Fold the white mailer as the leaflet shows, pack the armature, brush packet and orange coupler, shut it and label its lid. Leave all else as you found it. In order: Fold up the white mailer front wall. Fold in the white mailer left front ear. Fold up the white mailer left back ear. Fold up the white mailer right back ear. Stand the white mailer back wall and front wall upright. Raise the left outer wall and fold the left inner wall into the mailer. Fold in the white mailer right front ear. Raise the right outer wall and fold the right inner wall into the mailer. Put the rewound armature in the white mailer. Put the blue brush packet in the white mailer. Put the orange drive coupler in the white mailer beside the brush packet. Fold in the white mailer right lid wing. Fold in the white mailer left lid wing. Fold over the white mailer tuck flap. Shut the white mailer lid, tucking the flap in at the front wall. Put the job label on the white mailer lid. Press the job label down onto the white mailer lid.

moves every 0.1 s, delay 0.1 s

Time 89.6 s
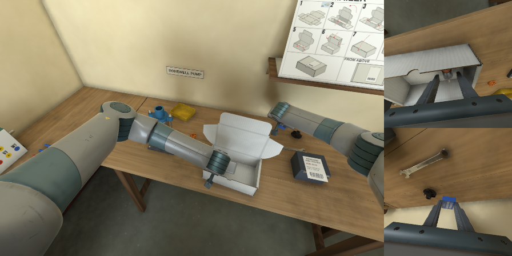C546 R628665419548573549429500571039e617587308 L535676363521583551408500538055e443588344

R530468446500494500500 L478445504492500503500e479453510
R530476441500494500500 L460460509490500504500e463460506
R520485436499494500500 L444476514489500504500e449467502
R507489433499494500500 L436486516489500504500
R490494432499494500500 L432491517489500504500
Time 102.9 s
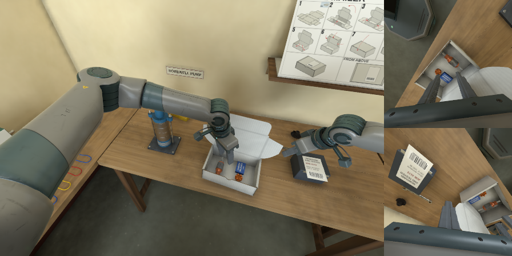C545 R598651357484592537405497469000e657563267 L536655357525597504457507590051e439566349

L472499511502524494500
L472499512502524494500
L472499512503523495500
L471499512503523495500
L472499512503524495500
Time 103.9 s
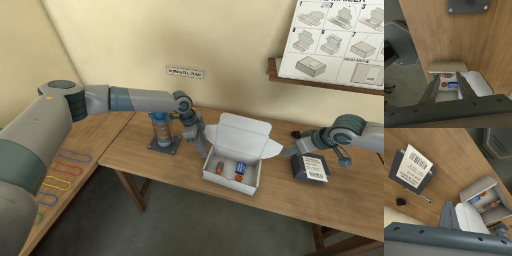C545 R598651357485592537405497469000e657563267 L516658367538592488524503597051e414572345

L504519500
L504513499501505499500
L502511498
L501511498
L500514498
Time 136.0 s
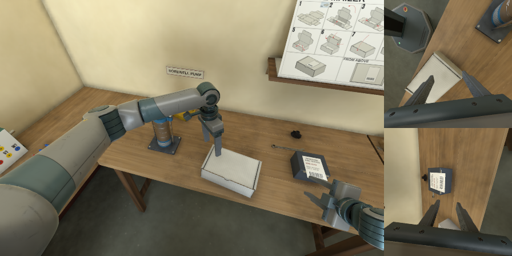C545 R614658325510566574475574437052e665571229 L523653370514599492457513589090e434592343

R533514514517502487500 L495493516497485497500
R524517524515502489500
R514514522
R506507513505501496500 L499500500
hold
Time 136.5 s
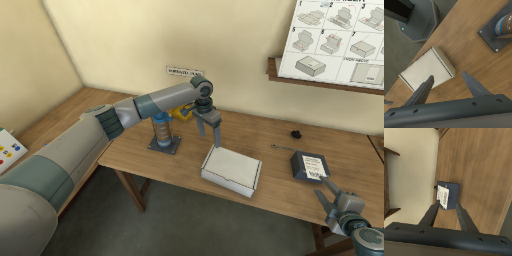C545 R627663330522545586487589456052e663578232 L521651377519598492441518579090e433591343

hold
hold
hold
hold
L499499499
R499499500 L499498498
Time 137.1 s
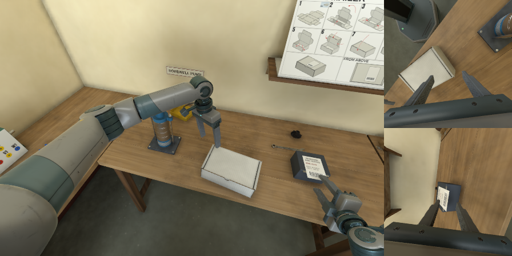C545 R628664331523544587488590458052e663579233 L521651377519598492441518579090e433592343

hold
hold
hold
R502499508
R505499517
R507499524500499500500
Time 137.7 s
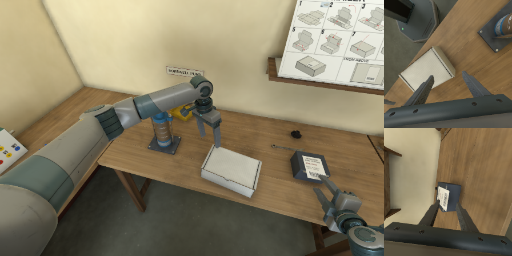C545 R628664332523544587488590458052e663579233 L521651377519598492441518579090e433591343

R507499525
R505499517
R502499509
hold
R499498500
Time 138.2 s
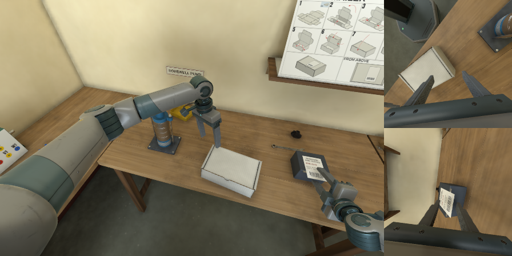C545 R631664340522544587489590457052e662580236 L521651376519598492441518579090e433591343

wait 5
R499499498
hold
hold
hold
R499498499500500499460
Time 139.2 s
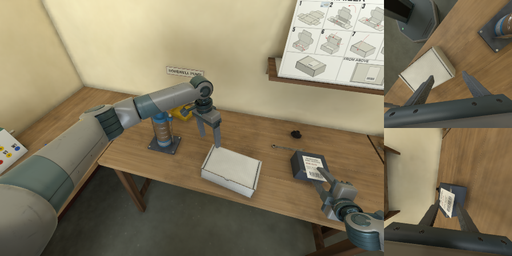C545 R631664340522544587489590458052e662580236 L521651377519598492441518579090e433591343

R499498499500500499460
R498498500500500500463
R498499500
hold
hold
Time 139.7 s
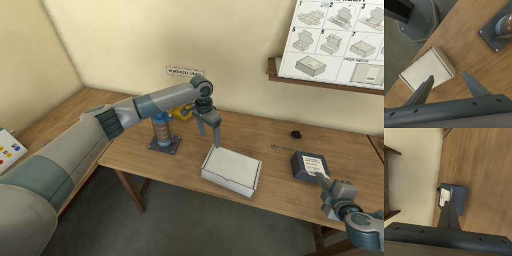C545 R631663341523543587489590458000e663580236 L521651377519598492441518579090e433591343

R497480494e503487495 L499499499500500500460
R493461490 L499499499500500500460
R478452489500501500500 L499499499500500500460
R462460492501502499500
R446476497501503499500
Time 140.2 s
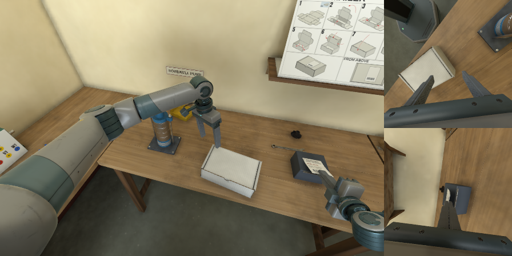C545 R629654338523544587489590458000e664575233 L521651376519598492441518579090e433591343

R438490501502504499500 L499500500500500500460
R434497502502505499500e477542560 L499500500500500500460
R433500501502505499500e469547564 L499499499500500500465
R433500500502505499500e461549565
R432500500502506499500e454553563
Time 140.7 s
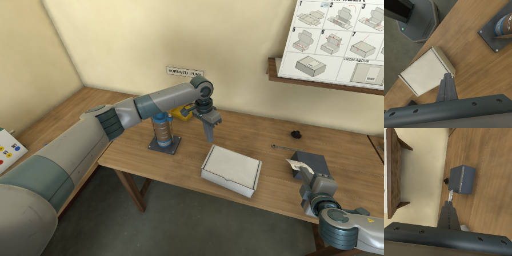C545 R605649338528542586488591460000e657587251 L521651376519598492441518579000e433591343

R432500501502506499500e447553561
R432501501502506500500e440552557
R433500501502505499500e436550551
R432501501502505499500e432557535 L502500498500499500500
R433501502502505499500e429570510 L516500492500496501500
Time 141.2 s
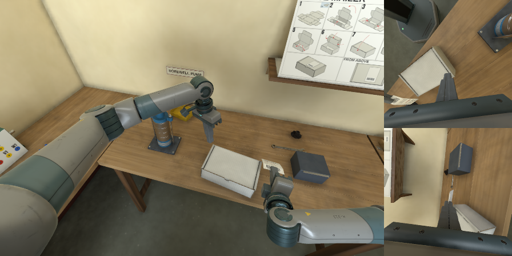C545 R577650339535539585485592463000e636609275 L522651376519598492441518579000e433591343

R435504503502505500500e425579487 L532501485500493502500
R438508508501504500500e425575476 L545503478499490503500e542500501
R443513513e429562474 L551504476499488504500
R459516512e449542477 L552506476499488504500
R478517508501500499500e472526479 L551509476499488504500
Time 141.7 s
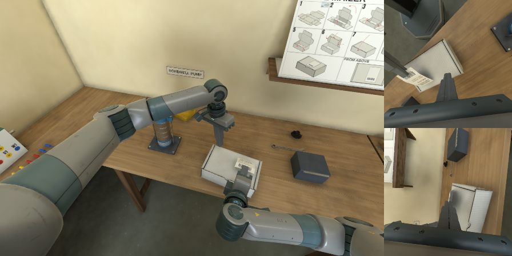C545 R551652343541538583483592466000e606638274 L534652371517598493433517572000e444592343

R492515502e490515481 L547518478499488504500
R498513499e497510482 L541528480499488503500
R498512497e498509483 L528527486500491502500
R498510497e498509484 L514518492
R498508497 L503510497
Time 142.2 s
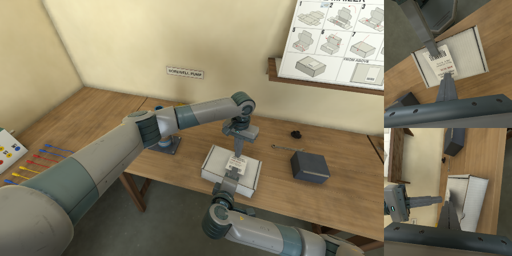C545 R545659344541537583484593466000e597646266 L552660362512599493421514560000e463595339

L499509499
L499509499
L499509500
L499508499
L499506500500500500500
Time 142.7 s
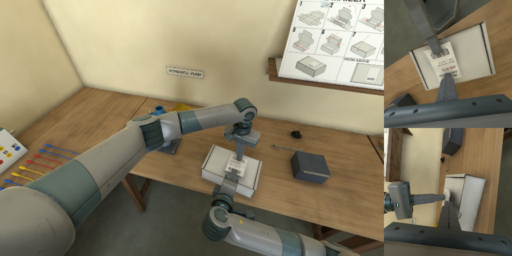C545 R545661344541537583484593466000e597648263 L554665362512599494420514559000e465597338

L499506500
hold
hold
R499499499500500500514
hold
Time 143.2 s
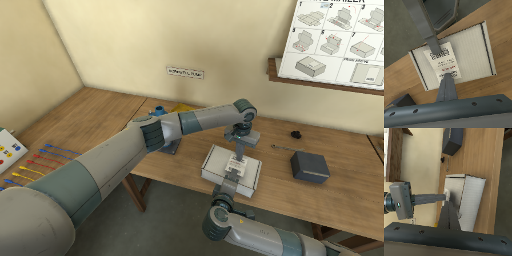C545 R545661344541537583484593466000e597648264 L554665362512599494420513559000e466598338

hold
hold
hold
L499505499
R501499499
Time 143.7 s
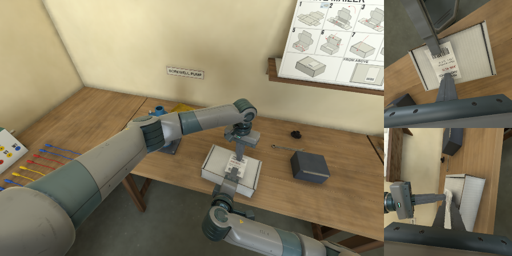C545 R545661344541537583484593466014e597648264 L554665362512599494420513559000e466598338

R513499489e509505477
R529497478e520508453
R544496470499499501500e536503444
R552493470499498502500e550490452
R553491477496494506500e566473465 L499499499
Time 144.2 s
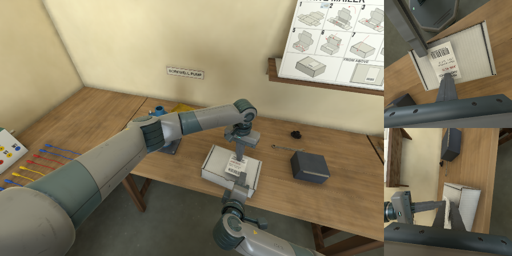C545 R554660337540538583483592465014e602650253 L554666362512599494420513559000e466598338

R552490483492491511500e578456472 L498494498500500501500
R551488490489488514500e587439476 L493494488502500506500
R550487493487486516500 L488496477506500512500
R550486496487485516500 L488500476506500512500
R548486497487486516500 L492505484
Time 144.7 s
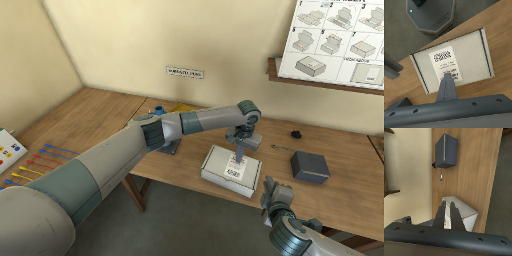C545 R576657331520554582475583451014e633631239 L552665358505600498419505559000e466597338

R535488498491490512500 L496507494
R518492499 L498508498
L498499500
L498493498
L493493489
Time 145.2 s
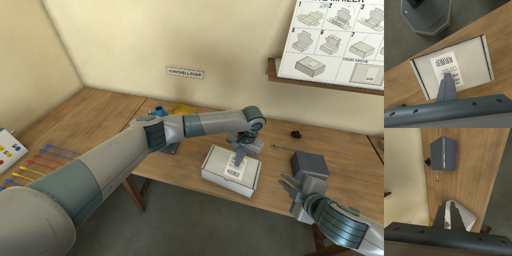C545 R587653331503563577470575440014e654605232 L550666356500600500419500559000e467597338

L489495478
L488501477
L492506484
L496508494
L499508498
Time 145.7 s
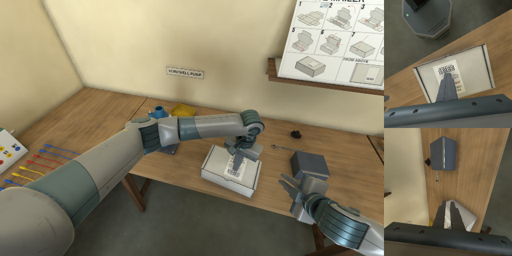C545 R587653331504563577471575440014e654605231 L547666350500600500419500559000e463599338

L499499499
L499492498
L494492488
L489495477e489502502
L488502476
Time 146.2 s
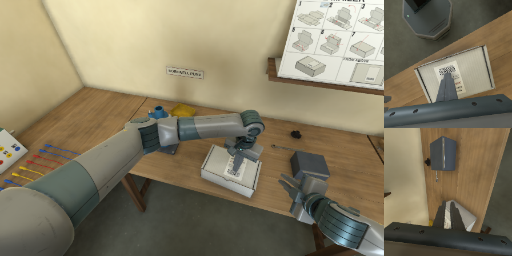C545 R587653331504563577470575440014e654605231 L546664348500600500419500559000e462599338

L491507484
L496508494
L498509499
L499506500
hold
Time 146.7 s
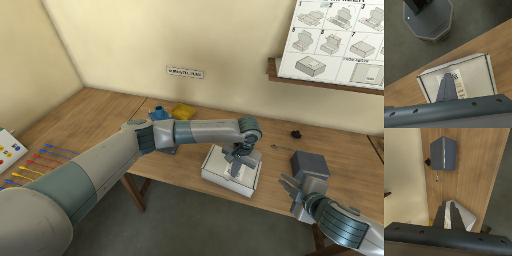C545 R587653331504563577471575440014e654604232 L544666343500600500419500559000e459601338

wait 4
R500499500
hold
hold
R504496502500500500540 L497487500500500501540
R508493504500500500540 L493469502499501500540
R511490505500500500538 L481458505499503498540
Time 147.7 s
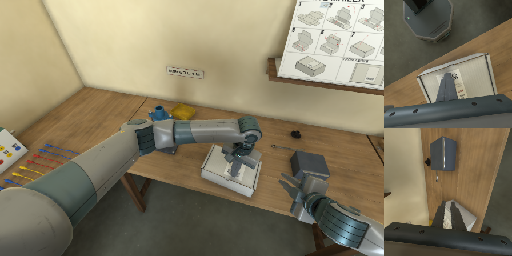C545 R587653332504563577470575440032e654604232 L544666343500600500419500559000e459601338

R511489504 L467457507498505495539
R510489503 L455465510498506494500
R511489504 L449471512497507493500
R512490505 L448475513497508493500
R512491505 L448476514497508493500
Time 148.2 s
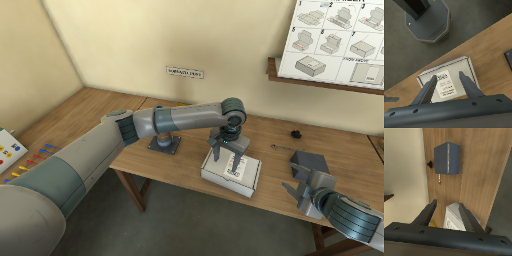C545 R592649333504563577470574440070e657598231 L532651346506600498423506564070e443595342

R509493503 L448475513497508493500
L450476512497507494500e445487496
L464483508498505496500e461488497
L480490504e480493498
Le495497500
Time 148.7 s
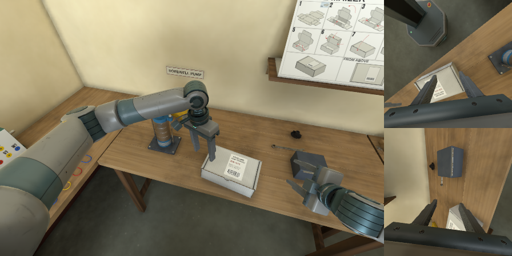C545 R596647335503563577470574440070e659594230 L512641352515599493432516571070e419591342

L499499500
hold
hold
hold
hold
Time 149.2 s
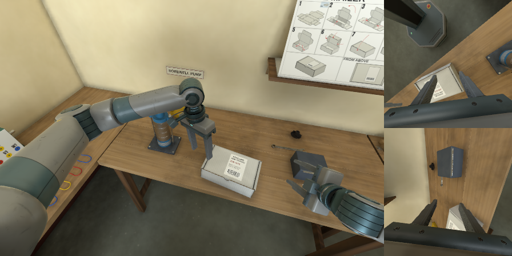C545 R596647335504563577470574440070e659594229 L510641353515599492432516572070e418590342

R498499498 L498500499
R498499498
hold
L498499499
hold
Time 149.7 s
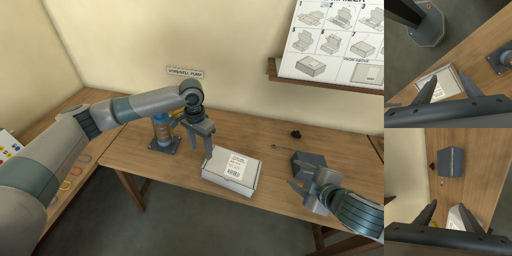C545 R596647335504563577470575440070e659594229 L510641353515599492432516572070e418590341

hold
hold
hold
hold
hold
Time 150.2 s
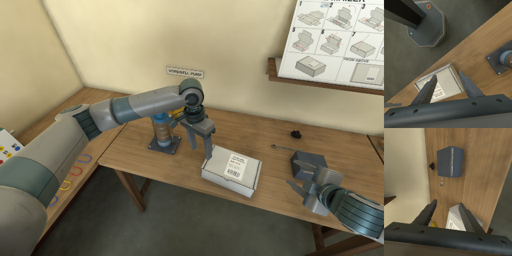C545 R596647335504563577470574440070e659594230 L510641353515599492432516572070e418590341

done
